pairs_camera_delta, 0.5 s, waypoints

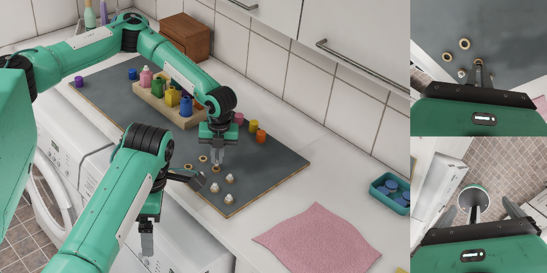R -106 177 1040, -3 78 63, -3 63 -78, 110. L 35 66 1575, -3 78 63, 100 5 -2, 11. Base. Camera 1101, 3 -78 -63

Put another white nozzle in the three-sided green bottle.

R: position x=-1 y=+0 z=+0 | L: position x=-38 y=-88 z=+19 rotation rx=+0.0 ry=+0.0 rz=+0.0 grip=-11 | base forward=+0 left=+0 turn_left=+0.0
